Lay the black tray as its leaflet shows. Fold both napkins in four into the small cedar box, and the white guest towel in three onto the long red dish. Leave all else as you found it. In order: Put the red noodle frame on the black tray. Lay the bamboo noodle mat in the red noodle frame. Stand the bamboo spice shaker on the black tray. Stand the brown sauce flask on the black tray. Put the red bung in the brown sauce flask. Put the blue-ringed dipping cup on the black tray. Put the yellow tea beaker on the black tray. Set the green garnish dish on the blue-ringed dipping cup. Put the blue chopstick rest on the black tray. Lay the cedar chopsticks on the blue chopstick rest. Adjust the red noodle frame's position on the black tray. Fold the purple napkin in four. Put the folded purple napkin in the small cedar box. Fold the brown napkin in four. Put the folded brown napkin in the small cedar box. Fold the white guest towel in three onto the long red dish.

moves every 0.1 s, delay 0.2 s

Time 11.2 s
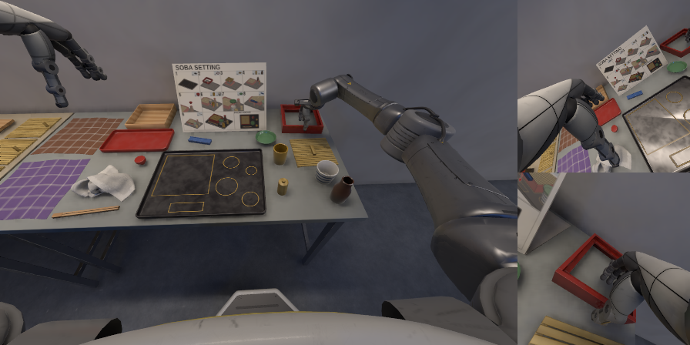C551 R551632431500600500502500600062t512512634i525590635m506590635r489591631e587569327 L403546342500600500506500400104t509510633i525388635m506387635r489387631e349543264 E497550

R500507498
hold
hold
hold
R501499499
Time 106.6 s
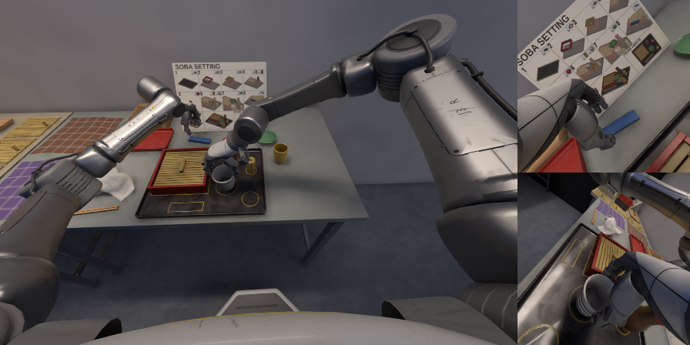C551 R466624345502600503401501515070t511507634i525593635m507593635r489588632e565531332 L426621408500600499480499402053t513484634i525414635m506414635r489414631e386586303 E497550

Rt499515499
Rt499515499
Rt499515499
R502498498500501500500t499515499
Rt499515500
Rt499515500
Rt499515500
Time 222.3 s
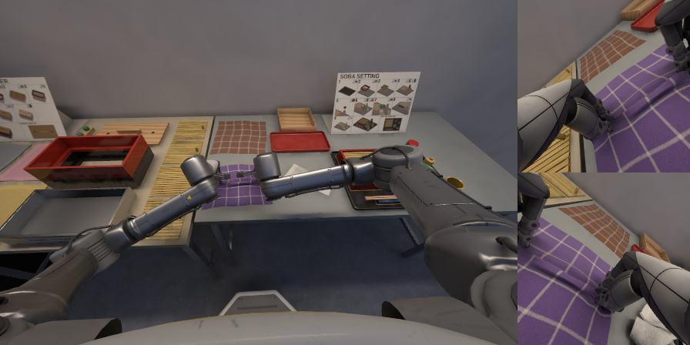C551 R498656364500600500495500600000t516538635i525552635m506551635r488552631e586588322 L453655361500600501506501400000t516462635i526448635m507446636r489449632e390622276 E497550

Rt503526491 Lt503474490
Rt503526491 Lt503474490
Rt503526491 Lt503474490
Rt503526490m500494497 Lt503474490
Rt503526490 Lt503474490
R501502499t503526490 Lt503474490
Rt503526490 Lt503474490
R501503500t503526490 Lt503474490
Rt503526490 Lt503474490
Rt503526490 Lt503474490
R501502499t503526490 Lt503474490
Rt503526490 Lt503474490
Rt503526490 Lt503474490
Rt503526490 Lt503474490
Rt503526490 Lt503474490
Rt503526490 Lt503474490
Rt503526490 Lt503474490
Rt503526490 Lt503474490
Rt503526490 Lt503474490
Rt503526490 L500504499t503474490
Rt503526490 Lt503474490
Rt503526490 Lt503474490
Rt503526490 Lt503474490
Rt503526490 Lt503474490
R501501500t503526490 L500502499t503474490
R501498500t503526490 L500499499t503474490
R501493499t503526490 L500493499t503474490
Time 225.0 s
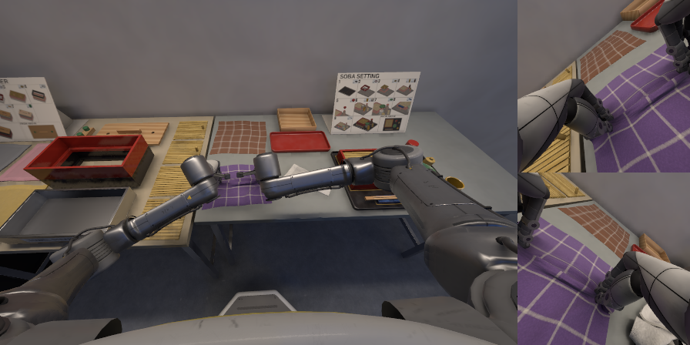C551 R498656364500600500495500600000t517540635i525551635m506551635r488552631e586588322 L453655361500600501506501400000t516462635i526448635m507447636r489449632e390622276 E497550

R501487499t503526490 L500487499t503474490
R500482499t503526490 L500482499t503474490
R500479498t503526490 L500480499t503474490
R501479498t503526490 L500479499t503474490
R500479499t503526490e500486505 L500479499t503474490
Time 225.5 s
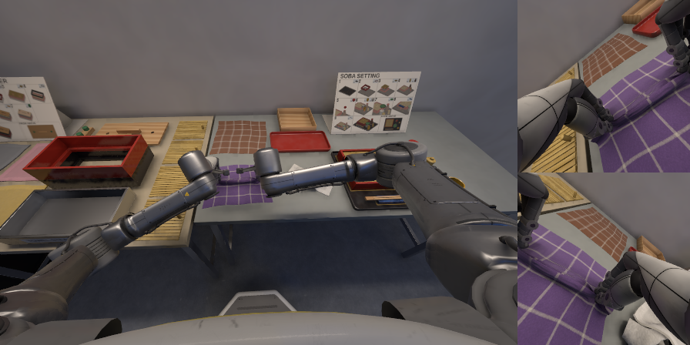C551 R498649364500600500495500600000t517540635i525551635m506551635r488552631e587586322 L453650361500600500506500400000t516462635i526449635m507446637r489449632e390621277 E497550

R500479500t503526490e500485505 L500479499t503474490
R501480499t503526490e500488504 L500479499t503474490
R501480499t503526490e500489504 L500480499t503474490
R500479499t503526490 L501479499t503474490
R501479499t503526490 L500479500t503474490
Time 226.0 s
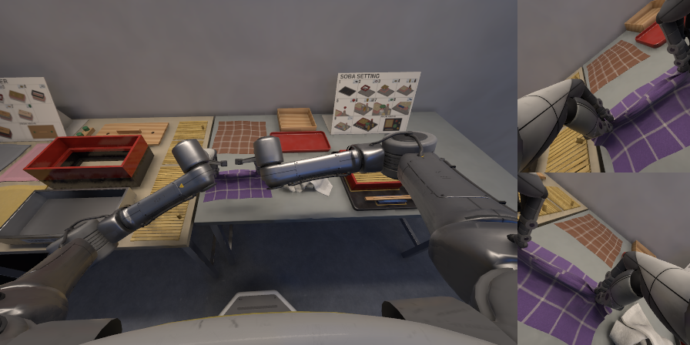C551 R498639364500600500495500600000t517540635i525551635m506551635r488552631e588579324 L453639361500600500506500400000t516462635i526449635m507446637r489449632e389617281 E497550

R501479499t503526490 L500479499t503474490
R501480499500500499500t503526490 L500480499t503474490
R501482499t503526490 L501482499t503474490e500490510
R500485499t503526490 L501485499t503474490
R500489499t503526490 L500488499t503474490
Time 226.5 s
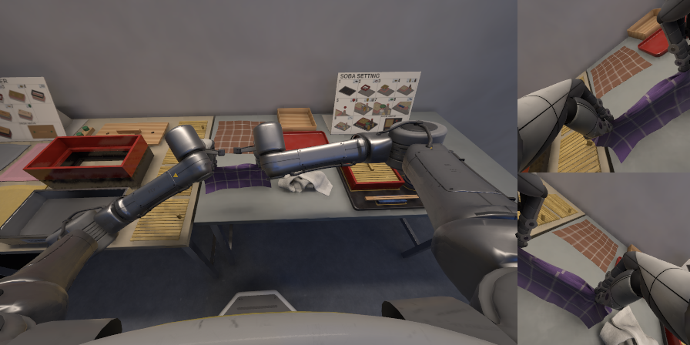C551 R499628364500600500495500600000t517540635i525551635m506551635r488552631e589573326 L453628361500600500506500400000t516462635i526449635m507446637r489449632e389614285 E497550

R500492499t503526490 L500492499t503474490
Rt503526490 Lt503474490
Rt503526490i497489495 Lt503474490
Rt503526490 Lt503474490
Rt503526490 Lt503474490
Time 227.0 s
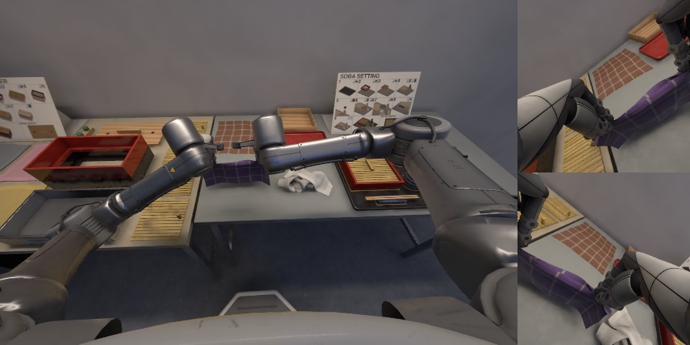C551 R498624364501600500495500600000t517540635i525551635m506551635r488552631e588570326 L453624361500600500506500400000t516462635i526449635m507446637r489449632e389611288 E497550

Rt503525490 Lt503474490
Rt503524491 Lt503474490
Rt503524491 Lt503474490
Rt503524491 Lt503474490
Rt503524490 Lt503474490
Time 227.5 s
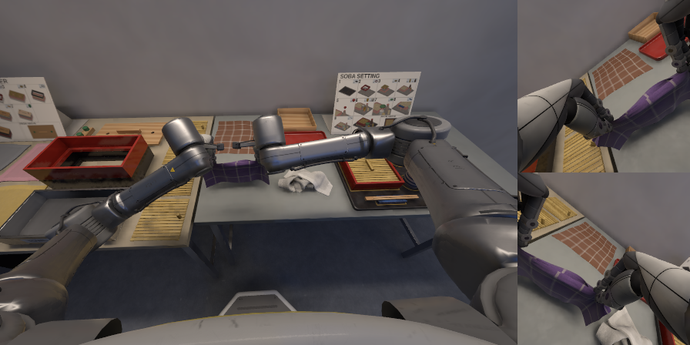C551 R498624364501600500495500600000t517541635i527552635m506552635r488552631e588570326 L453624361500600500506500400000t516462635i526449635m507446637r489449632e389611288 E497550

Rt503524490 Lt503474490
Rt503524490 Lt503474490
Rt503524490 Lt503474490
R501500498t503524490 L500500499t503474490
R501504498t503524490 L500504498t503474490
R501508498500500501500t503524490 L500508499t503474490
R500512500t503524490e500505499 L500512501499500500500t503474490
R500514505499500500500t503524490 L500514505498500500500t503474490
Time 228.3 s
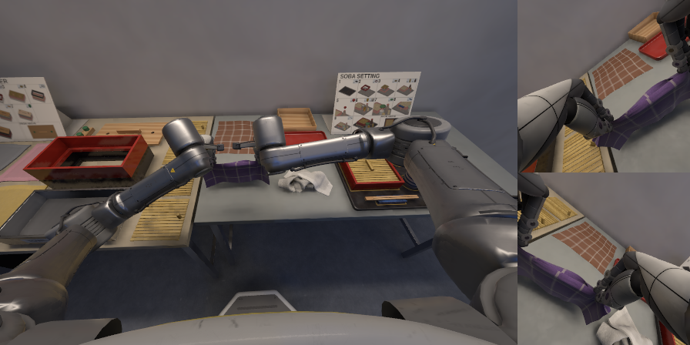C551 R498625363501600500495500600000t517542635i527552635m506552635r488552631e589571326 L453625361500600500505500400000t516462635i526449635m507446637r489449632e389611287 E497550

R500512513497499500500t503524490 L500511513497500500500t503474490
R500509519496500500500t503524490 L499508520496500500500t503474490
R500507522496500500500t503524491 L499507522496500500500t503474490
R499507522496500500500t503524491 L499507521496500500500t503474490
R499508520496500501500t503524490 L499508520496500500500t503474490
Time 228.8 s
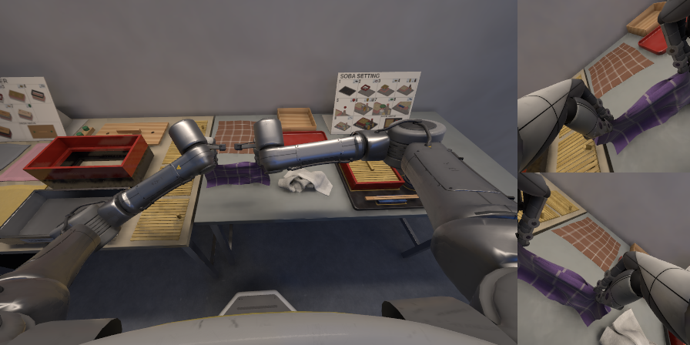C551 R498631369500600495495505600000t517542635i527552635m506552635r488552631e587573326 L453631366500600495506495400000t516462635i526449635m507446637r489449632e391611289 E497550

R499509520495500501500t503524490 L499509520496500500500t503474490
R500510520495500500500t503524490e487499504 L499511519495500500500t503474490
R500511519496500500500t503524490e486500504 L499512519495500499500t503474490
R500512518496500500500t503524490e485502504 L499512519496500499500t503474490
R500513518495500500500t503524490 L499512518496500500500t503474490
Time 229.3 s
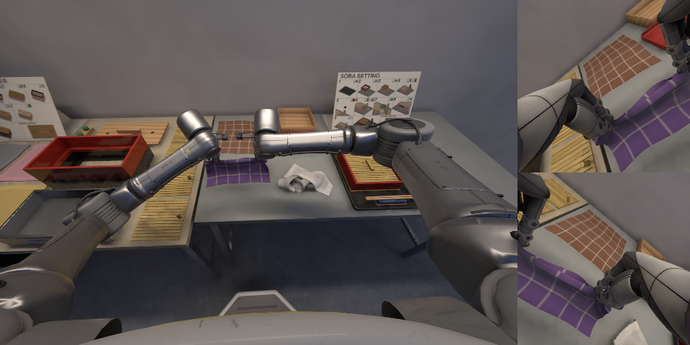C551 R497637380500599485494515599000t517542635i527552635m506552635r488552631e582573328 L452637377500599485505485401000t516462635i526449635m507446637r489449632e396608296 E497550

R499513518495500500500t503524490i494489495 L500513517495500500500t503474490
R500514517495501500500t503524490 L500514517495500500500t503474490
R500515516495501500500t503524491 L499515517495500500500t503474490
R499515516495500500500t503524491i497487495 L499515515495500500500t503474490
R500514514496500499500t503524490 L499513514496500500500t503474490
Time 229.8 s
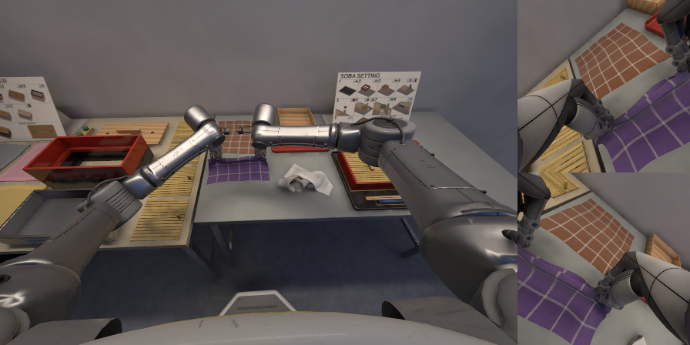C551 R497645390501597475495525597000t517542635i525553635m506552635r488552631e573574329 L452644387501597475505475403000t516462635i526449635m507446637r489449632e403605302 E497550

R500511512497500499500t503523490i497486494 L499511512497500500500t503474490
R500508509498500500500t503524490 L499508509498500500500t503474490
R500505505498500500500t503524490 L500505505498500500500t503474490
R501502502t503524491 L501502502t503474490
Rt503523491 Lt503474490
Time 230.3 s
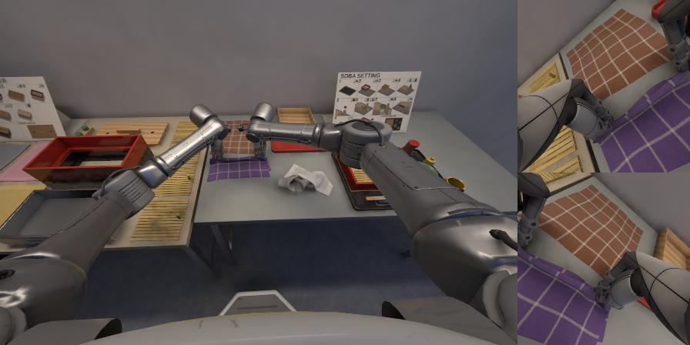C551 R497652397501594466495534594000t517542635i526553635m506552635r488552631e563577330 L451652395501594466505466406000t516462635i526449635m507446637r489449632e411601308 E497550

R501499498501500500500t503524490 L500499498t503474490
Rt503524490 Lt503474490
Rt503524490 Lt503474490
R500499499t503524490 Lt503474490
Rt503524490 Lt503474490
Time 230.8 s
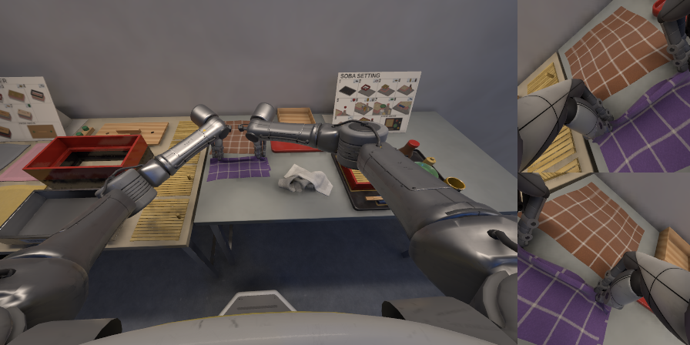C551 R497653398502594466495534594000t517542635i526553635m506552635r488552631e561577330 L451653395501594466505466406000t516462635i526449635m507446637r489449632e412601309 E497550

Rt503524490 Lt503474490
Rt503524490 Lt503474490
Rt503524490 Lt503474490
Rt503524490 Lt503474490
Rt503524490 Lt503474490
Rt503524490 Lt503474490
R501499500t503524490 L500499500t503474490
R500499502t503524490 L500499502t503474490
R500499504t503524490 L501499504t503474490
R500500507t503524490 L500499507500499500500t503474490
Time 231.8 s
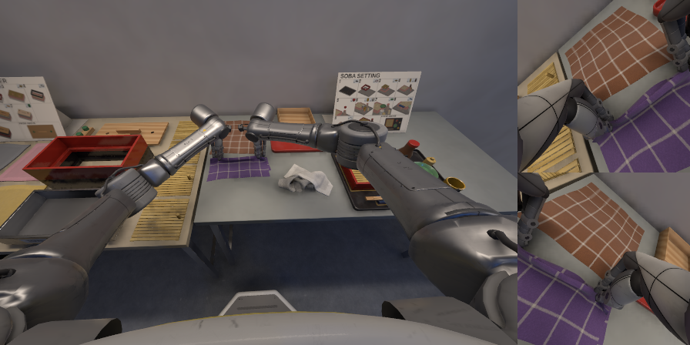C551 R497653399501594466495534594000t517542635i526553635m506552635r488552631e561577330 L451653396501594466505466406000t516462635i526449635m507446637r489449632e412600309 E497550

R500500508t503524490 L500500508t503474490
R500500508t503524490 L500500509501500499500t503474490
R500499507t503524490 L500500507t503474490
R500499505t503524490 L500499504t503474490
R500499502t503524490 L501498502t503474490
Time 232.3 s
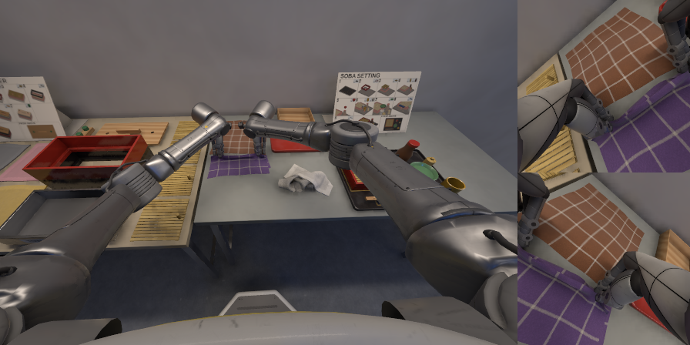C551 R496653403502594466495534594000t517542635i526553635m506552635r488552631e556577330 L451653401502594466505466406000t516462635i526449635m507446637r489449632e416598311 E497550

Rt503524490 Lt503474490
Rt503524490 Lt503474490
Rt503524490 L500499498t503474490
Rt503524490 Lt503474490
Rt503524490 Lt503474490
Rt503524490 Lt503474490
Rt503524490 Lt503474490
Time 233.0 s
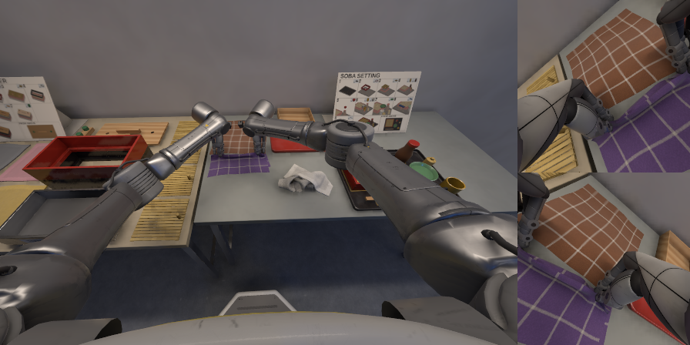C551 R496653405502594466495534594000t517542635i526553635m506552635r488552631e553577330 L451653402502594466505466406000t516462635i526449635m507446637r489449632e417597312 E497550

Rt503524490 Lt503474490
Rt503524490 Lt503474490
Rt503524490 Lt503474490
Rt503524490 Lt503474490
Rt503524490 Lt503474490
Rt503524490 Lt503474490
Rt503524490 Lt503474490
Rt503524490 Lt503474490
Rt502523491i496488495m500493497 Lt503475490i496511495
R501498498t501512495i497497498m501501499r500507501 Lt501484494i498502498m500500497r500493500
Rt499495498i499511500m501514500r500515501 L500498499t499501498i500485502m500486500r500485500
R501497498t497484499i499520500m500524501r500518500 L500497499t498511499i499478501m500480499r500475502
R501496498t497481501i500521500m500520500 L501496499t497516500i500479500m499482499r500484500
R501496499500499499500t498488501i500513500m500510500r500511499 L501496499500500501500t498511501i498488500r500491499
R501496499i500504500 Lm500497500
R501497498500500500500 L500498499i499499500
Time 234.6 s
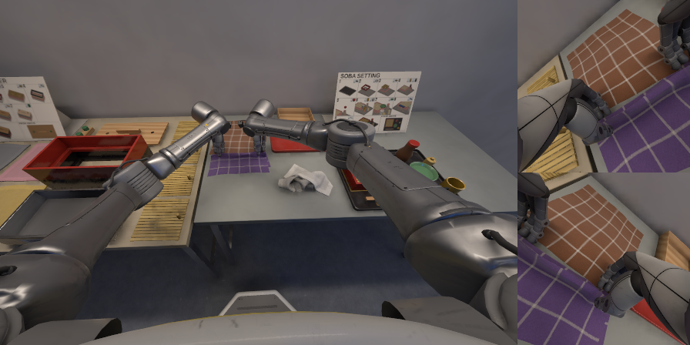C551 R496653404502594466495534594027t515529634i525572636m507574636r488570632e554577330 L451653402502594466505466406026t515470634i526429636m507427635r489426633e417597312 E497550

R501497498 L500498499
Rm500499500
hold
hold
hold
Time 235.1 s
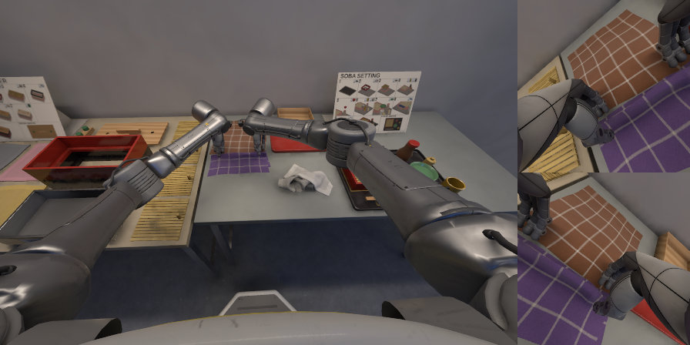C551 R496652405502594466495534594034t514525634i525576636m507576636r488576631e554576330 L451652402502594466505466406034t514475634i525424636m507424635r489424631e417596312 E497550

hold
hold
hold
L501498498
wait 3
R500494499501500500500 L500495498501500500500
R500489499503500500500e503494501 L500489498503500500500
R501483498505500501500e511491502 L500483498505500500500e491497499
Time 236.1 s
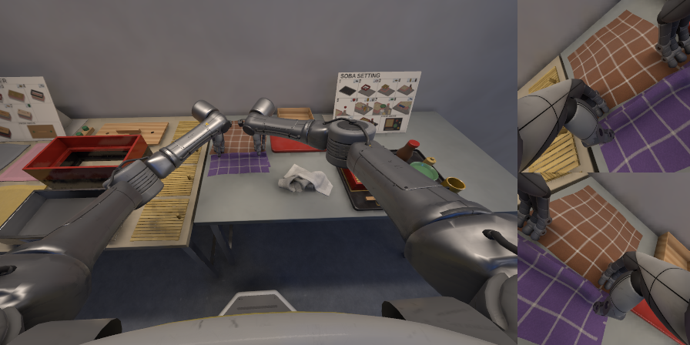C551 R496652405502594466495534594034t514525634i525576636m507575636r488576631e554576330 L451652402502594466505466406034t514475634i525424636m507424635r489424631e417596312 E497550

R501479497506500501500 L500479497506500500500
R503476495507500501500 L499475495507500500500
R505475491507500501500 L497474492507500500500
R506475489507500500500 L496474490507500500500
R506475488507500500500 L496475489507500500500
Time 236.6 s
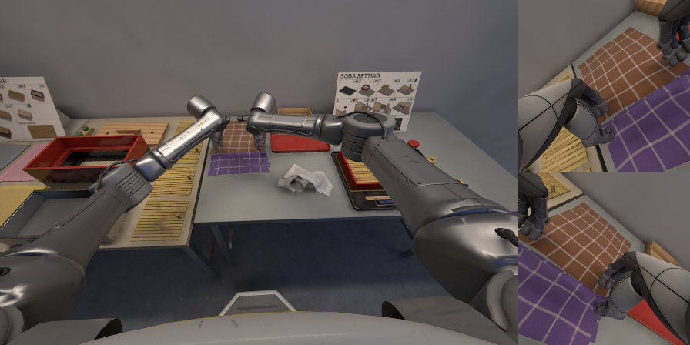C551 R497642404501597477494523597034t514525634i525576636m507575636r488576631e563572331 L450642401501597477505477403034t514475634i525424636m507424635r489424631e410597310 E497550

R506477489506500501500 L496477489506500500500
R505480490505500501500 L497480490505500500500
R504485493504500500500e509494499 L497484492504500500500
R503489494503500500500e506492500 L498489494503500500500
R502494497e502497500 L499494497
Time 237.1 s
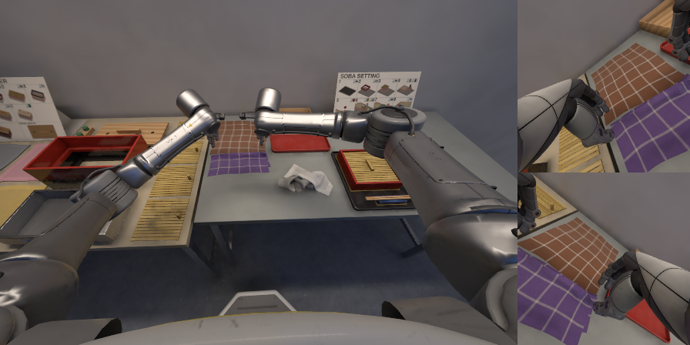C551 R499630400500599489494511599034t514525634i525576636m507575636r488576631e576568330 L448630397501599489506489401034t514475634i525424636m507424635r489424631e401599305 E497550

hold
R500499499
L500499499
hold
hold
